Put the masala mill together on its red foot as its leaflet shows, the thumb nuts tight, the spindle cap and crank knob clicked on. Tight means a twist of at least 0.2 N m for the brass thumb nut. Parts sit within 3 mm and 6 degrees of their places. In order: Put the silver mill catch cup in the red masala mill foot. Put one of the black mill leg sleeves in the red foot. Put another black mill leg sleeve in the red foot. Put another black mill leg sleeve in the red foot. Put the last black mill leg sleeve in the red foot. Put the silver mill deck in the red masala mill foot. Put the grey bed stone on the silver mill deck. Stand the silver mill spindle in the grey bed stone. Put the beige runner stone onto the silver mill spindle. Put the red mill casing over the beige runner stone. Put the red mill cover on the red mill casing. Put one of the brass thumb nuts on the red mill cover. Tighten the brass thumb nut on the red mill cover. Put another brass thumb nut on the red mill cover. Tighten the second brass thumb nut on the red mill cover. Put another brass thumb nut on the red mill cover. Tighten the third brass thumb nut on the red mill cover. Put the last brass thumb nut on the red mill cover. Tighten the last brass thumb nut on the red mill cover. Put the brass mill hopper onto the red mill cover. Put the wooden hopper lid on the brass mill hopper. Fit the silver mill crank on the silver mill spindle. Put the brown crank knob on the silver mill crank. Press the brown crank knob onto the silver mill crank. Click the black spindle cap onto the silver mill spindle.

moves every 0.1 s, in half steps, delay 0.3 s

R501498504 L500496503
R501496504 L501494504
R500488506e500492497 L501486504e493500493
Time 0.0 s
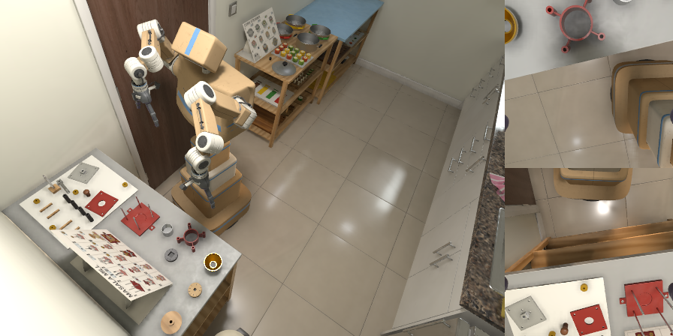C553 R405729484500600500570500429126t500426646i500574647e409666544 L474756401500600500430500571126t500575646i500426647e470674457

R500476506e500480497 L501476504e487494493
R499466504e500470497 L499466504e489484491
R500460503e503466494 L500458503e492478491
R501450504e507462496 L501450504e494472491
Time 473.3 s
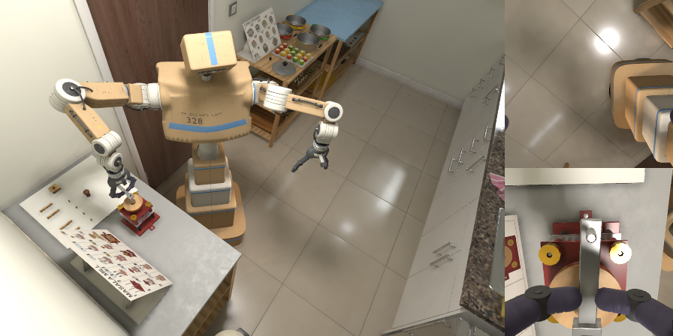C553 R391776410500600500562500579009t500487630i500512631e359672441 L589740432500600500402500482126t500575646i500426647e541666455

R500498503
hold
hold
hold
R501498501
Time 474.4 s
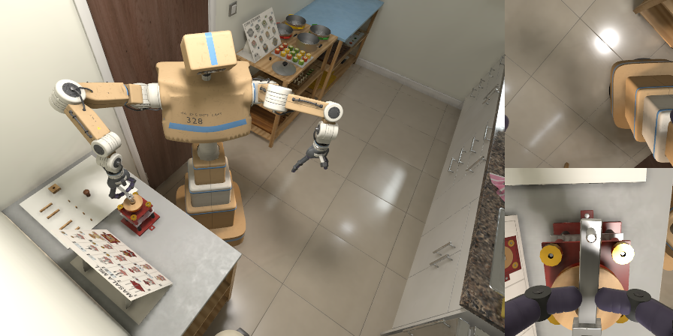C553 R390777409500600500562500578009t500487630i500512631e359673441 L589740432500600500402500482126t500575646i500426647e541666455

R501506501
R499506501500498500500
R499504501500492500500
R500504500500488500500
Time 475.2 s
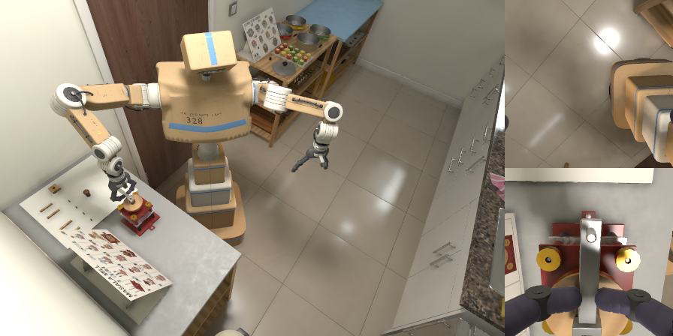C553 R390781409500600501558499582009t500487630i500512631e360675439 L589740432500600500402500482126t500575646i500426647e541666455

hold
hold
hold
hold
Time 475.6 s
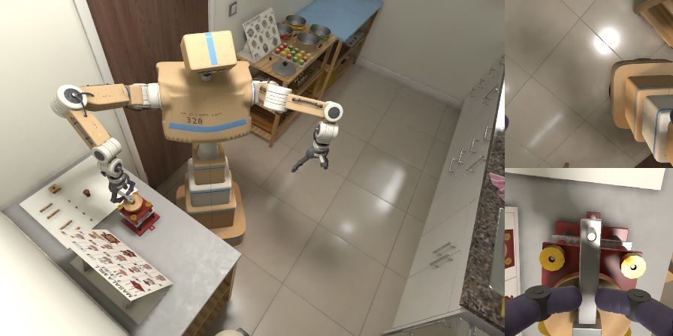C553 R389783408500600500551500586009t500487630i500512631e360676438 L589740432500600500402500482126t500575646i500426647e541666455

Rt500503498i500494497
Rt500501500i500499500
Rt500498500i500502500
Rt500496500i500504500
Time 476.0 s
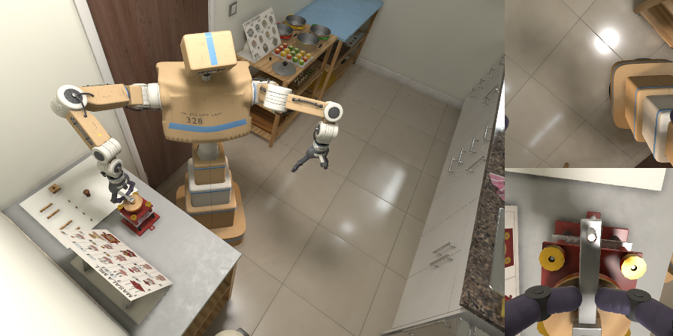C553 R389783408500600501550500586009t500487630i500512631e360676438 L589740432500600500402500482126t500575646i500426647e541666455

Rt500492500i500508499
Rt500494500
hold
hold
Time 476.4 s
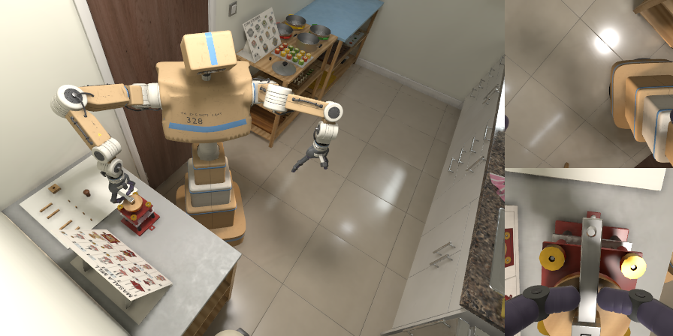C553 R389783408500600500550500586013t500485630i500514631e360676438 L589740432500600500402500482126t500575646i500426647e541666455

hold
hold
hold
hold
R501494501 L501494504
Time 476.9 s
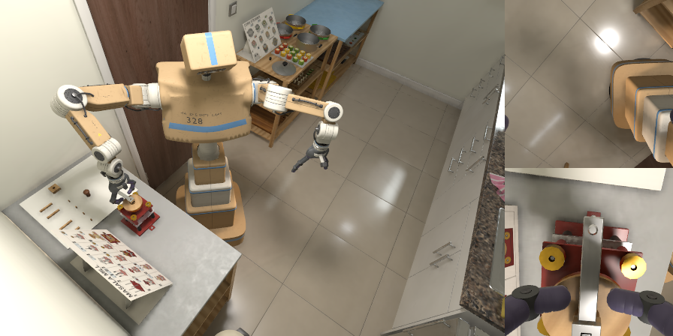C553 R389783408500600500550500586026t500479630i500521630e360676438 L589740432500600500402500482126t500575646i500426647e541666455

R501480501e509478497 L501482504e504486499
R500462503e511456497 L501464504e504468499
R501452504e514446497 L500454503e503458500
R501452504e513446499 L500452503e504458501
R500458503e511454497 L501460504e504462499
R500472503e510466493 L503474503e504472496
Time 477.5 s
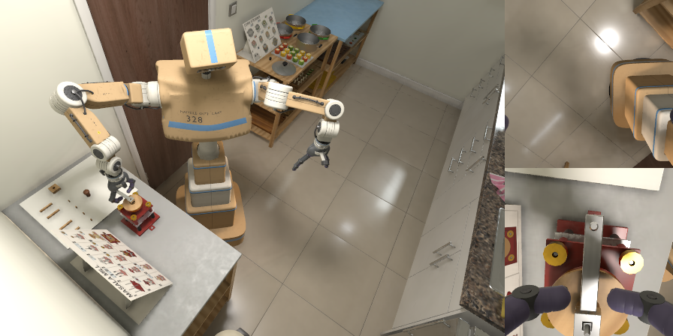C553 R389779408500600500550500586026t500479630i500521630e361671438 L589736432500600500402500482126t500575646i500426647e541662455

Re509484492
L500498503
hold
hold
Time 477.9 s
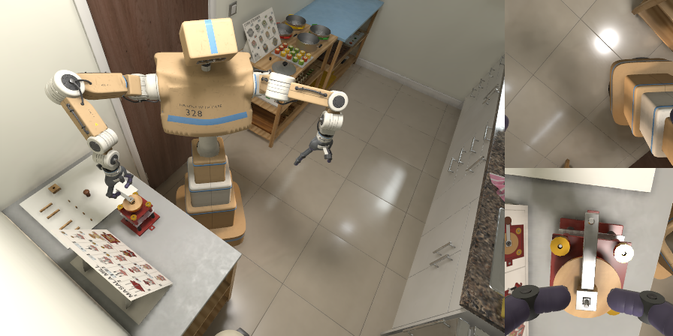C553 R389770408500600500550500586026t500479630i500521630e363660438 L589728432500600500402500482126t500575646i500426647e541654455

hold
R501476501t500493500i500507500e491496508
R501460501e487494515
R500472503
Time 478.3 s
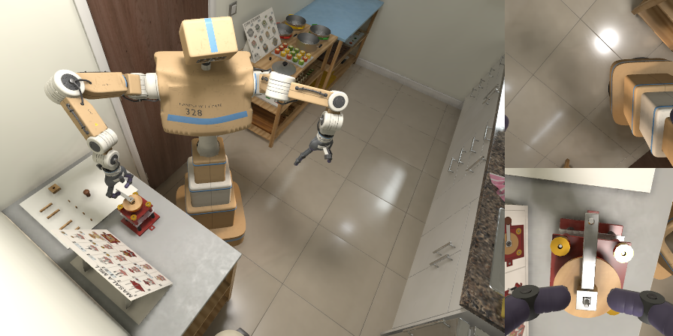C553 R389770408500600500550500586026t500479630i500521630e363660438 L589728432500600500402500482126t500575646i500426647e541653455

R500490503i500502500
R501496501
hold
B500500501
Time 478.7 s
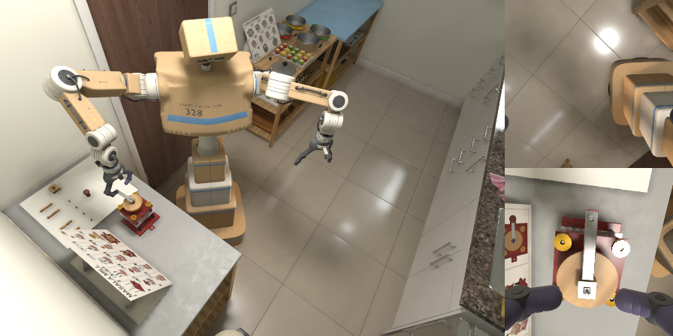C553 R389765408500600500550500586038t500472630i500527631e361659441 L589728432500600500402500482126t500575646i500426647e541653455

B497497511
B492491528
B488487543
B486485550
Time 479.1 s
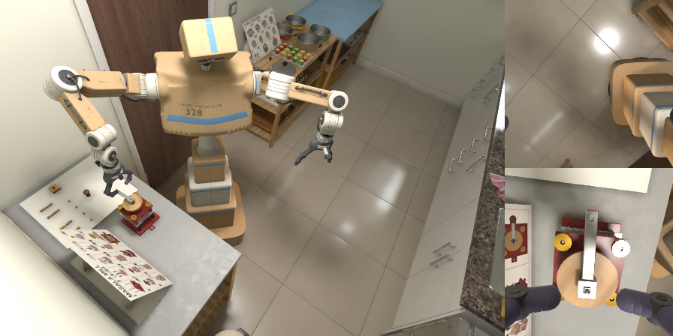C553 R390765408500600500550500586039t500472630i500527631e362659440 L589728432500600500402500482126t500575646i500426647e541653455

B487486546
B491491531
hold
hold
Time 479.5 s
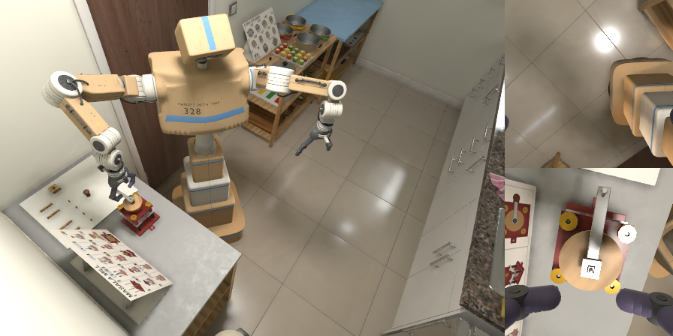C553 R396765403500600500540500592039t500472630i500527631e364659432 L591728450500600500404500471126t500575646i500426647e540653467

hold
hold
hold
hold
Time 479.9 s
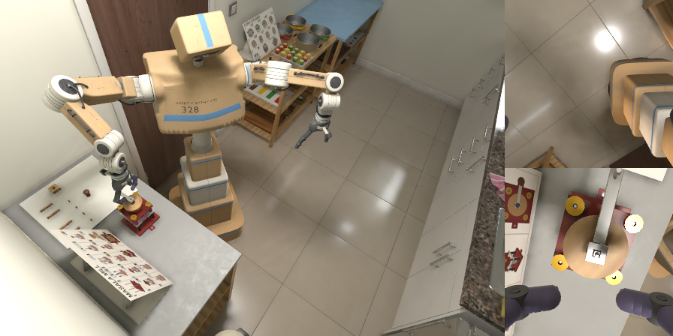C553 R399765400500600501535500594039t500472630i500527631e366659428 L591728458500600500406500465126t500575646i500426647e541654473

hold
hold
hold
hold
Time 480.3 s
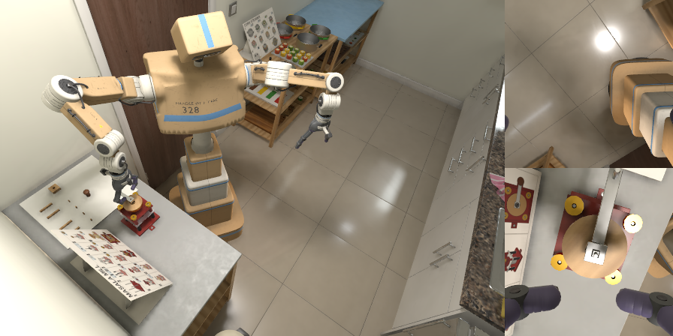C553 R399765401500600500535500594039t500472630i500527631e366659428 L591728458500600500406500465126t500575646i500426647e540653473

R479504512500502500500
R454512522
R433520532500504500500
R416528540500508500500
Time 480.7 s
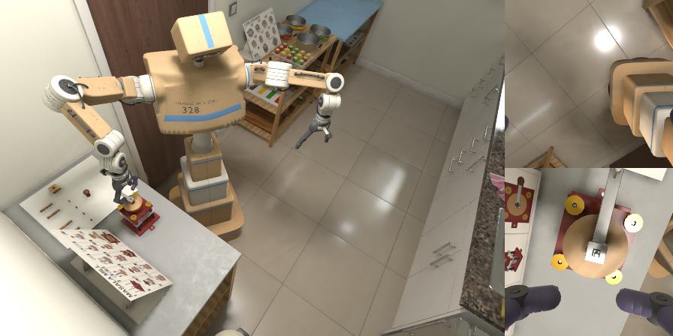C553 R399765401500600501535500594039t500472630i500527631e366659428 L591728458500600500406500465126t500575646i500426647e540653473

R410530543499508501500
R409534541499508501500
R412542541499508501500
R417548539499510501500
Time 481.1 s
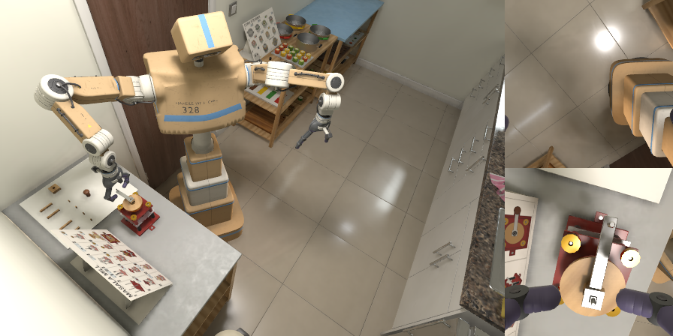C553 R385770407500600501539499592039t500472630i500527631e353663434 L591728458500600500406500465126t500575646i500426647e540653473

R422554540500510503500
R423556539500508503500e478520527
R420560539500508503500e487510518
R420560539499510501500
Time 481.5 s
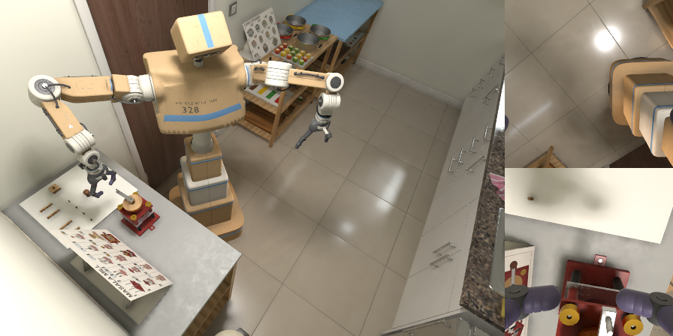C553 R366780415501600500544500590039t500472630i500527631e338674446 L591728458500600500406500465126t500575646i500426647e540653473

R422558537499510501500
R422558537499510501500
R426556536499508501500
R429554536499506501500
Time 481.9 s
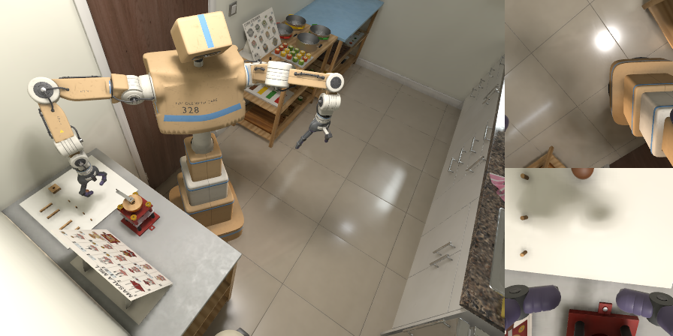C553 R349794423500600500550499586039t500472630i500527631e334678451 L591728458500600500406500465126t500575646i500426647e541654473

R442544529499504501500
R459530521499504501500
R480514514
hold
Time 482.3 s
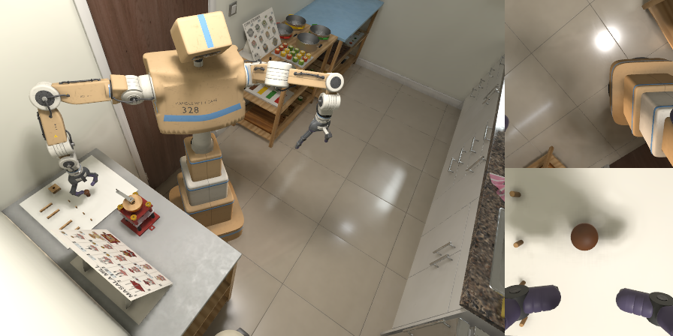C553 R332807430500600500555500583039t500472630i500527631e332685453 L591728458500600500406500465126t500575646i500426647e541654473

hold
R501496501
R501498501
R501506501
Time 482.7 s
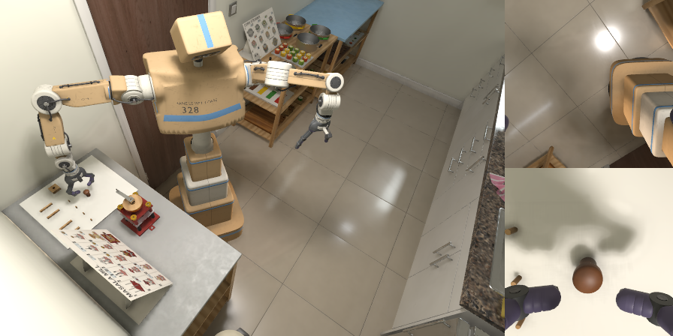C553 R327812433500600500557500582039t500472630i500527631e331689454 L591728458500600500406500465126t500575646i500426647e541654473

R500518500
R501538501
R503554503
R501552501
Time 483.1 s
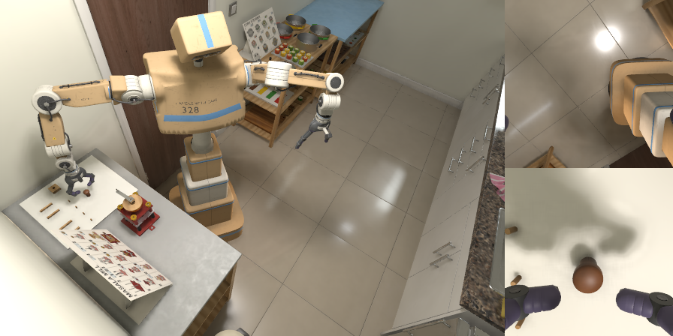C553 R327813433500600500557500582039t500472630i500527631e331690454 L591728458500600500406500465126t500575646i500426647e541654473

R500538503
R503518503
hold
hold
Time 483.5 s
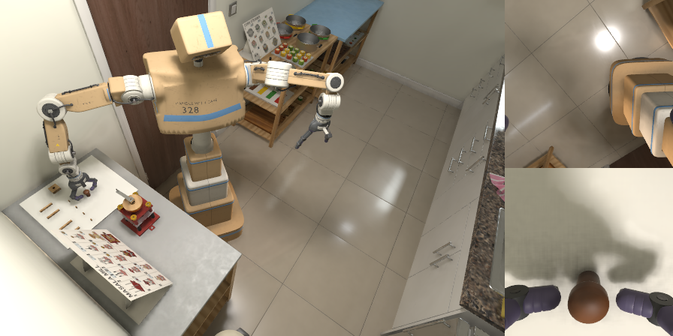C553 R327823432500600500557500582039t500472630i500527631e330702456 L591728458500600500406500465126t500575646i500426647e541654473

R500496503
Rt500507500i500495500
hold
Ri500495500
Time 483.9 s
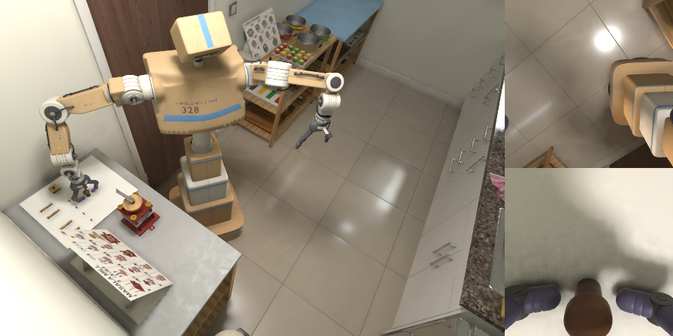C553 R327826432500600500557500582039t500472630i500527631e330705456 L591728458500600500406500465126t500575646i500426647e541654473

Ri500495500
Rt500501500i500495500
Rt500502500i500495500
Rt500503500i500495500
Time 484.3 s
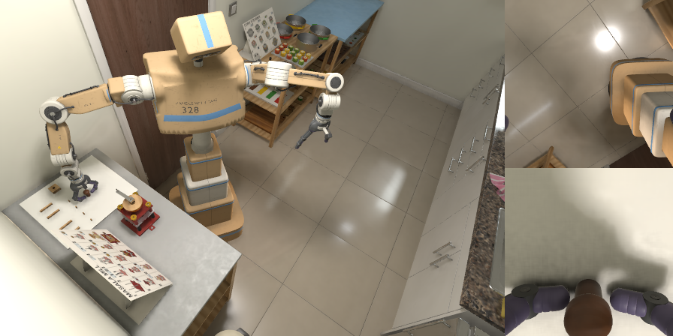C553 R327826432500600500557500582028t500478630i500522631e330705456 L591728458500600500406500465126t500575646i500426647e541654473

Rt500504500i500495500
Rt500504500i500495500
Rt500499500i500499500
Rt500501498i500496497
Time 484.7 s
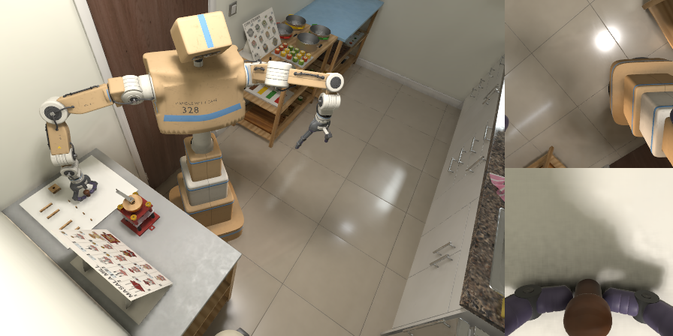C553 R327826432500600500557500582019t500481630i500517631e330705456 L591728458500600500406500465126t500575646i500426647e541654473

Rt500504497i500492495
Rt500506497i500491495
hold
Rt500506497i500491496
hold
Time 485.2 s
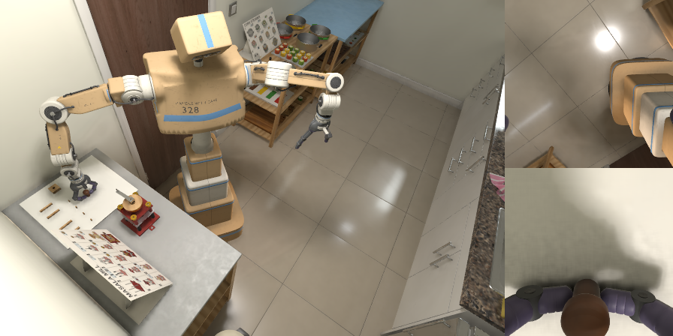C553 R327826432500600500557500582016t500482630i500514630e330705456 L591728458500600500406500465126t500575646i500426647e541654473

Rt500504499i500494498
R501492501t500502499i500496499
R507474499
R518454496499500499500
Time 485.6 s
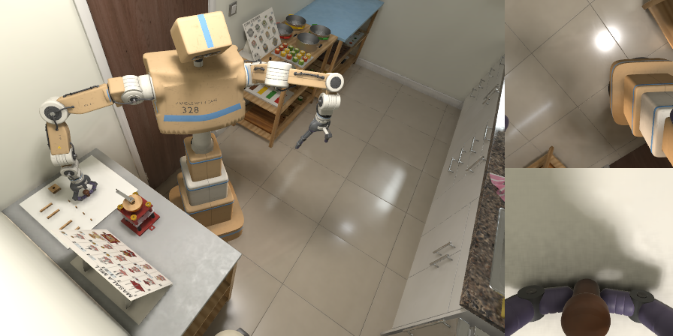C553 R327826432500600500557500582015t500483629i500514630e330705456 L591728458500600500406500465126t500575646i500426647e541654473

R541438491500500497500
R560428484501500496500t500503499
R568424481500500494500i500494497
R572422480t500504498i500493497
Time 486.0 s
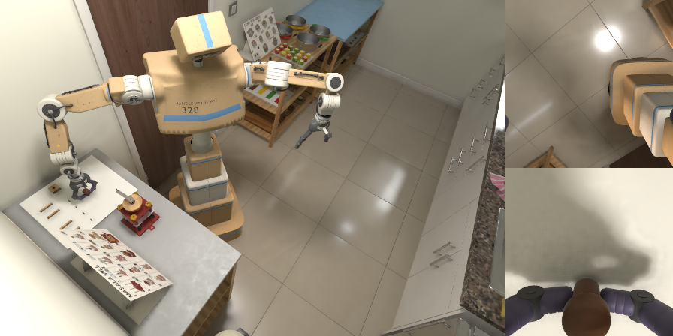C553 R329821431500600499557501582016t500482630i500514630e330699455 L591728458500600500406500465126t500575646i500426647e541654473

R571426478500500494500t500505498i500492496
R571426478499500493500t500506497i500492496
R572424480500500494500i500491495
R574422478500498494500t500506497
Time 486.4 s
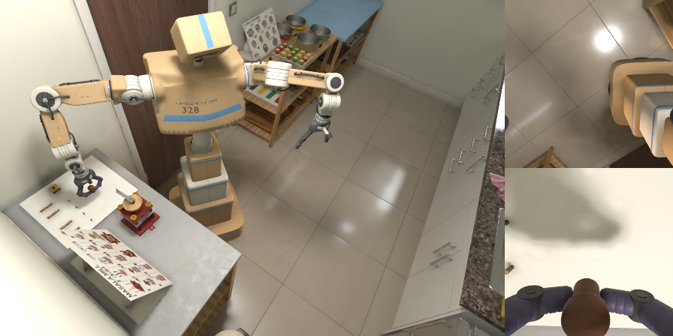C553 R343805427502600499557499582015t500482630i500514630e331686453 L591728458500600500406500465126t500575646i500426647e541654473

R571426478500498494500t500507497i500490495e509476494
R572426477500500494500
R570434480
R564444482500500497500
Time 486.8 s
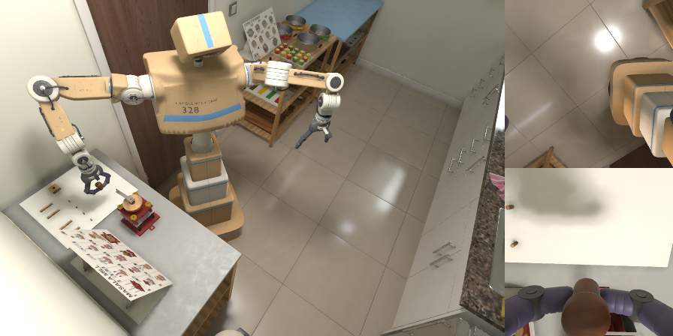C553 R359789422506600498557498582014t500483629i500514630e333678453 L591728458500600500406500465126t500575646i500426647e540654473

R554468487500500497500
R538492491500500497500
R520504495t500505498i500491496
R507504499500500497500t500503499i500494498
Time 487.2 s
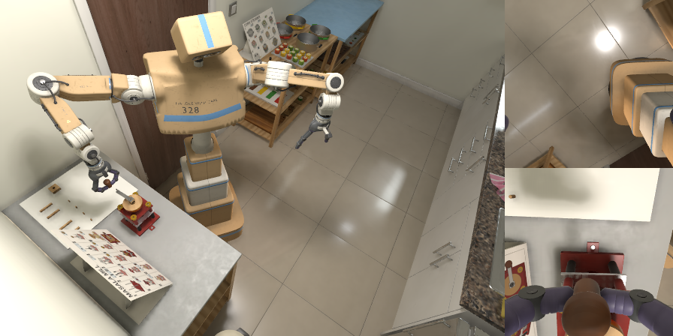C553 R373775416509600498556497582014t500483630i500514630e335675450 L591728458500600500406500465126t500575646i500426647e540654473

Ri500495498
hold
hold
hold
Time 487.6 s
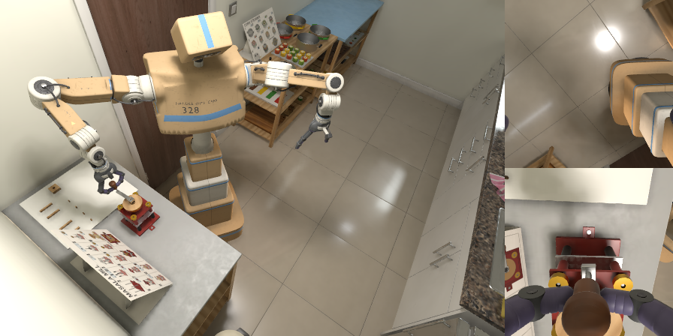C553 R379775414510599498556496582015t500483630i500514630e337676446 L591728458500600500406500465126t500575646i500426647e540654473

R501498504501500501500
R501502504503500503500
R504504504503500503500
R503504503
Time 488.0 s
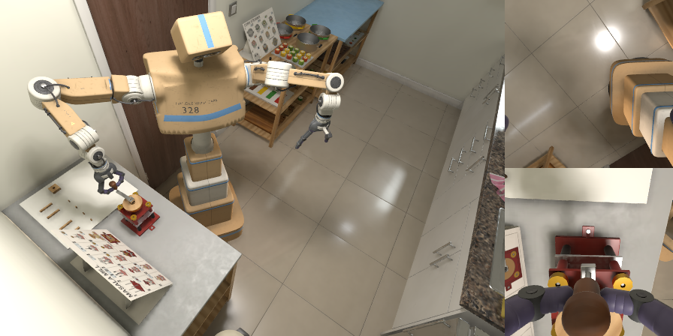C553 R379776414510599498556496582015t500482630i500514631e337676446 L591728458500600500406500465126t500575646i500426647e540654473

R503506503
R501506504
R500506503
R500506503500500500500
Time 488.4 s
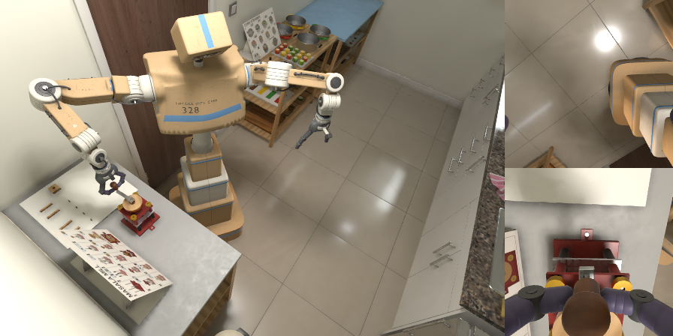C553 R379777415509600500557495582015t500482630i500514631e339675444 L591728458500600500406500465126t500575646i500426647e540654473

R501506504
R503506503
R503506503
R503506503
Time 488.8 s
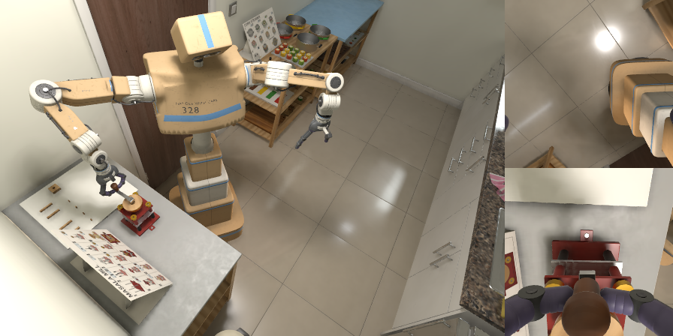C553 R379780415509600500556495582015t500482630i500514631e340676443 L591728458500600500406500465126t500575646i500426647e540654473

hold
R500498503
hold
hold
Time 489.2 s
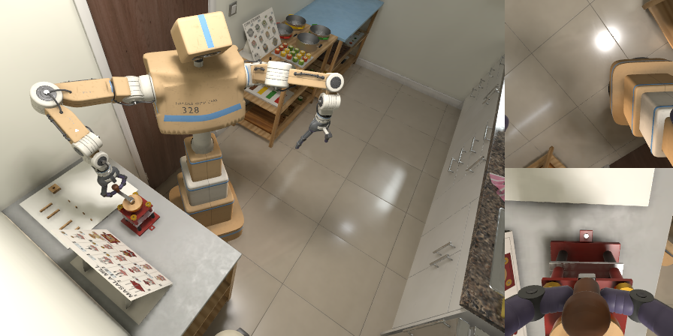C553 R380782415509600500556495582015t500482630i500514631e340677441 L591728458500600500406500465126t500575646i500426647e540654473

Rt500502499i500496498
Rt500501500i500499500
Rt500499500i500501500
Rt500497500i500503500
Rt500495500i500505500
Rt500485500i500518499
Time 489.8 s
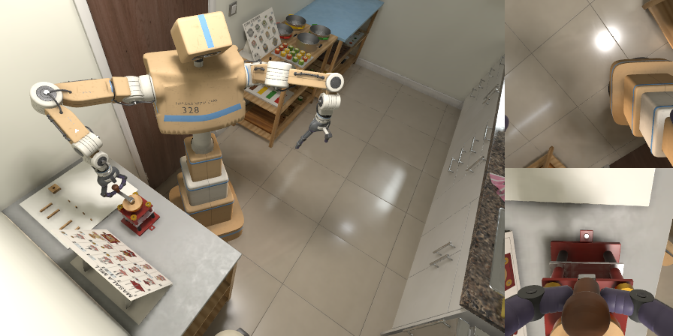C553 R380782415509600500556495582016t500482630i500514631e340677441 L591728458500600500406500465126t500575646i500426647e540654473

Rt500483506i500521506
Rt500488505i500516506
hold
hold
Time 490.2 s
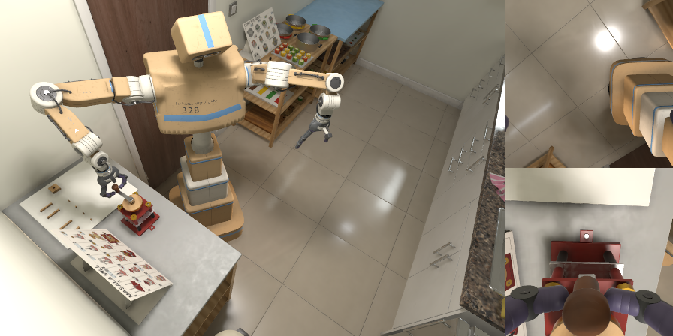C553 R380782415509600500556495582030t500475631i500521631e340677441 L591728458500600500406500465126t500575646i500426647e540654473

hold
hold
R504508510504498496500
R508520517510496493500t500499501
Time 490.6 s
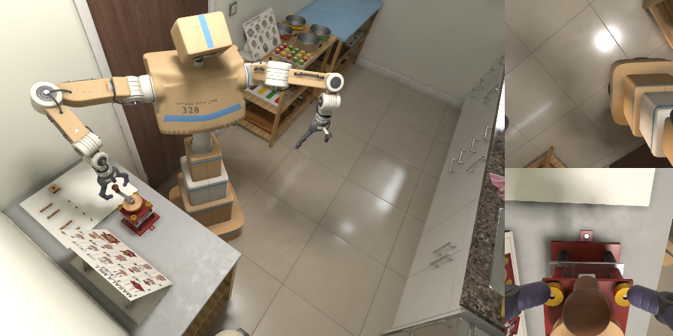C553 R380782415509600500556495582057t500463636i500537637e340677441 L591728458500600500406500465126t500575646i500426647e540654473

R510524519511496492500
R510524516511496489500
R510524516513494487500
R510522516511494489500
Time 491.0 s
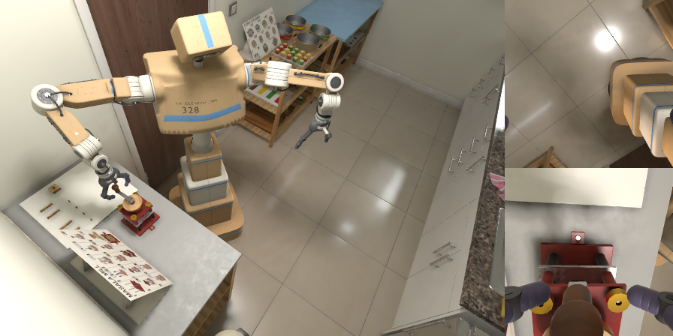C553 R381785417512599505555489583058t500463636i500537637e341678440 L591728458500600500406500465126t500575646i500426647e540654473

R510522516510496490500
R508518514509498492500
R504510510
hold
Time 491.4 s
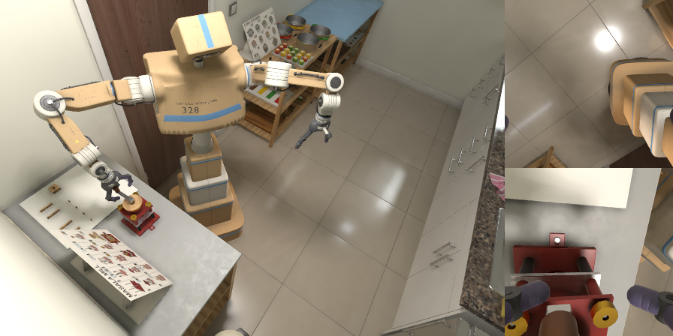C553 R383791420520597515550477583058t500462637i500537637e342682437 L591728458500600500406500465126t500575646i500426647e540654473

hold
hold
Ri500484507
Ri500481505
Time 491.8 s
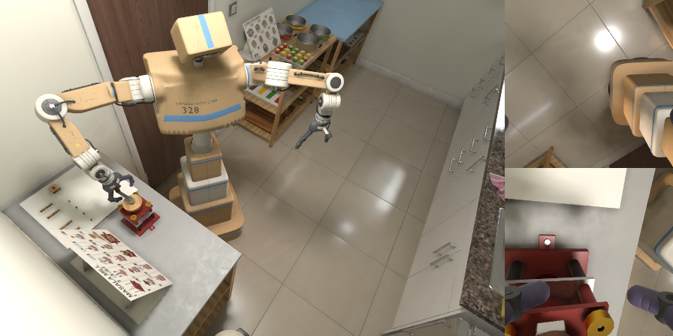C553 R384793421523596518549473583058t500462637i500537637e343683436 L591728458500600500406500465126t500575646i500426647e540654473

Ri500467488
Ri500466483
Ri500469480
Ri500475476
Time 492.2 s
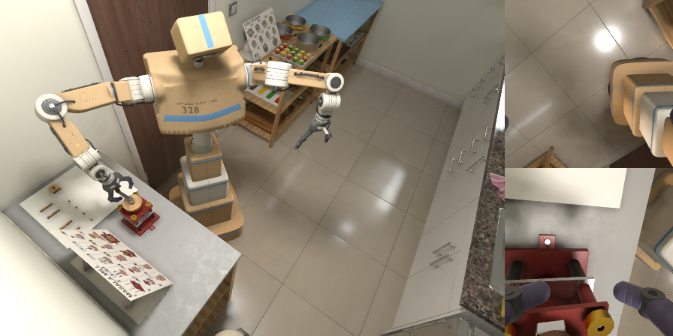C553 R384793421523596518549473583044t500462637i500523642e343683436 L591728458500600500406500465126t500575646i500426647e540654473

Ri500481476
Ri500490479
Ri500496486
Ri500499488
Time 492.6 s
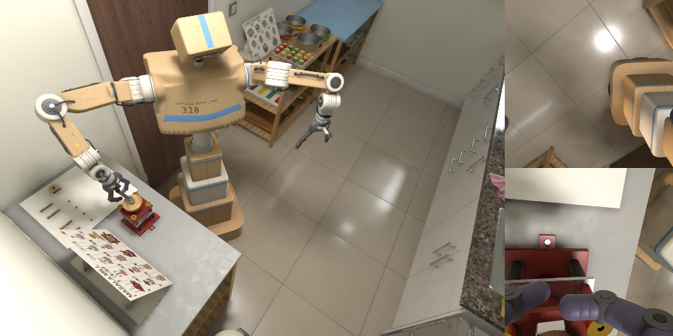C553 R384793421523596518549473583006t500462637i500485615e343683436 L591728458500600500406500465126t500575646i500426647e540654473

Ri500499485
Ri500499483
Ri500499483
Ri500499482
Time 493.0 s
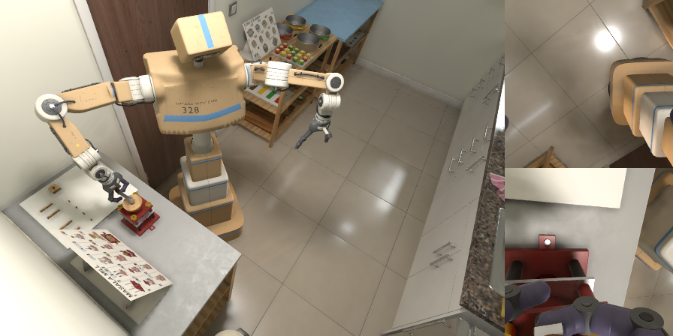C553 R384793421522596518549473583000t500462637i500479602e343683436 L591728458500600500406500465126t500575646i500426647e540654473

Ri500499481
Ri500499481
Ri500499481
hold
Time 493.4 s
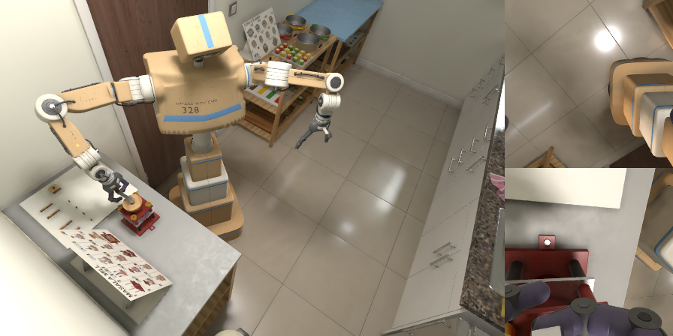C553 R384793421522596518549473583000t500462637i500478599e343683435 L591728458500600500406500465126t500575646i500426647e540654473

hold
Ri500500482
Ri500500483
hold
Ri500501483
Ri500501484
hold
Rt500509497i500510505
Rt500504495i500554532
Rt500498501i500589532
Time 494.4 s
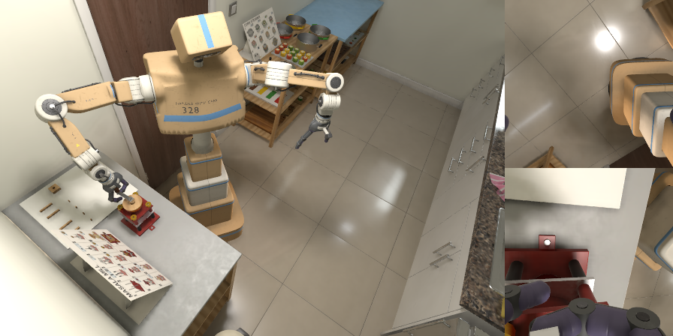C553 R384793421522596518549473583000t500462637i500478599e343683435 L591728458500600500406500465126t500575646i500426647e540654473

R501498504t500495502i500569525
R501500504i500525507
Rt500499501i500491501
Ri500484501
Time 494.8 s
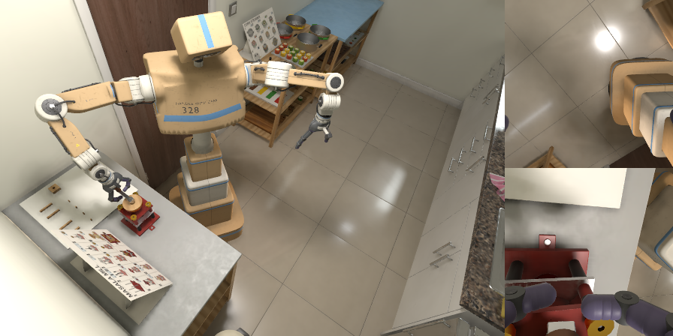C553 R384793421522596518549473583036t500466634i500519630e343683436 L591728458500600500406500465126t500575646i500426647e540654473

hold
Ri500495500
hold
hold
